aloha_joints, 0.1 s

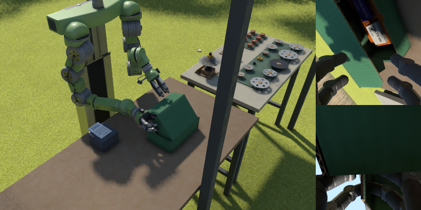R joints -18 -27 25 102 -70 -27 -4, 578 -141 913, 99 -9 6, 8 99 9, 0, tips 18 -10 143, 18 3 140, -18 6 142, -18 -7 142. L joints -39 -24 67 99 19 -131 41, 478 25 990, 70 3 -71, -63 50 -59, 60, tips 19 38 147, 18 -38 147, -18 -38 146, -18 38 147. Torso joints 616. Base. Camera 1311 -1050 2002, -49 60 -63, 77 64 1
[-0.683, -0.426, 1.174, 1.735, 0.331, -2.291, 0.710, 0.48, 0.019, 0.038, 0.147, 0.018, -0.038, 0.147, -0.018, -0.038, 0.146, -0.018, 0.038, 0.147, -0.308, -0.469, 0.428, 1.779, -1.224, -0.471, -0.062, 0.00, 0.018, -0.010, 0.143, 0.018, 0.003, 0.140, -0.018, 0.006, 0.142, -0.018, -0.007, 0.142, 0.616, 0.000, 0.000, 0.000]

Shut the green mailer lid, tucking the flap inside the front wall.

[-0.568, -0.298, 1.418, 1.375, 0.701, -2.485, 1.008, 0.52, 0.019, 0.041, 0.147, 0.018, -0.040, 0.147, -0.018, -0.042, 0.146, -0.018, 0.042, 0.147, -0.307, -0.468, 0.427, 1.775, -1.224, -0.469, -0.062, 0.00, 0.018, 0.006, 0.135, 0.018, -0.023, 0.120, -0.018, -0.022, 0.123, -0.018, 0.022, 0.122, 0.616, 0.000, 0.000, 0.000]
